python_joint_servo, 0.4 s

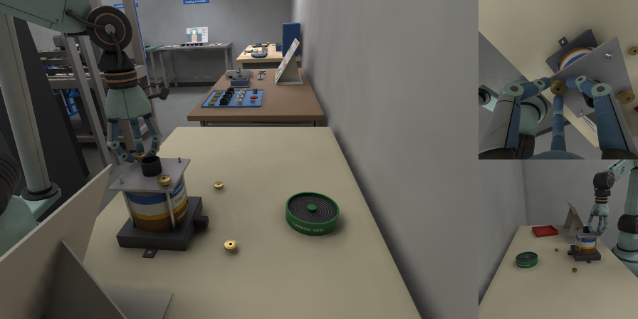R joints -24 -19 125 -5 65 96, 252 105 171, -1 0 -100, 34 -94 0, 29, tips 0 -22 147, 20 11 147, -19 12 146. Torso joints 168. Base. Camera 500 -430 431, -4 88 -47, 100 2 -5
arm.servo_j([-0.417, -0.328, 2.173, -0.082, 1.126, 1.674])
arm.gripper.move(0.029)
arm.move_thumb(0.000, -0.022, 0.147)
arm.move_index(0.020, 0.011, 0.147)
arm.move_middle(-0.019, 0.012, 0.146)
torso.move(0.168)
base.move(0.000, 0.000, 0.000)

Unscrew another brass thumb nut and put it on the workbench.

arm.servo_j([-0.413, -0.324, 2.178, -0.081, 1.118, 1.651])
arm.gripper.move(0.007)
arm.move_thumb(0.000, -0.011, 0.142)
arm.move_index(0.006, 0.004, 0.141)
arm.move_middle(-0.006, 0.003, 0.140)
